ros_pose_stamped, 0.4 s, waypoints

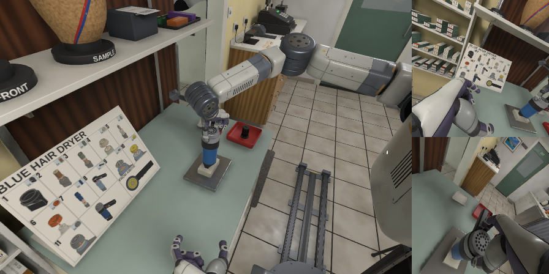R 601 -95 204, 0 0 -100, -2 -100 0, 58, tips 9 10 124, 25 82 126, 7 84 125, -11 43 56, -22 42 51. L 449 277 233, 30 -81 -50, -94 -35 0, 52, tips 15 -1 124, 15 -92 125, 6 -43 75, -10 -40 66, -22 -39 59. Base. Camera 364 458 688, 32 -70 -64, -90 -44 3
right_pose: {position: {x: 0.6009, y: -0.0952, z: 0.2043}, orientation: {x: -1.000, y: 0.011, z: -0.002, w: 0.000}}
right_gripper: {position: 0.0576}
right_thumb: {thumb_x: 0.0092, thumb_y: 0.0104, thumb_z: 0.1239}
right_index: {index_x: 0.0251, index_y: 0.0824, index_z: 0.1255}
right_middle: {middle_x: 0.0068, middle_y: 0.0837, middle_z: 0.1253}
right_ring: {ring_x: -0.0105, ring_y: 0.0425, ring_z: 0.0558}
right_little: {little_x: -0.0219, little_y: 0.0417, little_z: 0.0508}
left_pose: {position: {x: 0.4493, y: 0.2773, z: 0.2327}, orientation: {x: 0.710, y: -0.495, z: 0.411, w: 0.287}}
left_gripper: {position: 0.0516}
left_thumb: {thumb_x: 0.0148, thumb_y: -0.0013, thumb_z: 0.1240}
left_index: {index_x: 0.0153, index_y: -0.0924, index_z: 0.1251}
left_middle: {middle_x: 0.0065, middle_y: -0.0434, middle_z: 0.0747}
left_ring: {ring_x: -0.0098, ring_y: -0.0402, ring_z: 0.0658}
left_little: {little_x: -0.0215, little_y: -0.0388, little_z: 0.0595}
base: {forward: 0.0000, left: 0.0000, turn_left: 0.000}

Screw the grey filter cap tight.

right_pose: {position: {x: 0.6006, y: -0.0956, z: 0.2053}, orientation: {x: -1.000, y: 0.025, z: -0.002, w: 0.001}}
right_gripper: {position: 0.0774}
right_thumb: {thumb_x: 0.0117, thumb_y: -0.0022, thumb_z: 0.1233}
right_index: {index_x: 0.0254, index_y: 0.0938, index_z: 0.1256}
right_middle: {middle_x: 0.0074, middle_y: 0.0952, middle_z: 0.1254}
right_ring: {ring_x: -0.0100, ring_y: 0.0405, ring_z: 0.0578}
right_little: {little_x: -0.0212, little_y: 0.0409, little_z: 0.0513}
left_pose: {position: {x: 0.4491, y: 0.2774, z: 0.2327}, orientation: {x: 0.710, y: -0.495, z: 0.411, w: 0.287}}
left_gripper: {position: 0.0522}
left_thumb: {thumb_x: 0.0148, thumb_y: -0.0012, thumb_z: 0.1240}
left_middle: {middle_x: 0.0056, middle_y: -0.0434, middle_z: 0.0740}
left_ring: {ring_x: -0.0098, ring_y: -0.0410, ring_z: 0.0650}
left_little: {little_x: -0.0213, little_y: -0.0388, little_z: 0.0595}
base: {forward: 0.0000, left: -0.0002, turn_left: 0.000}
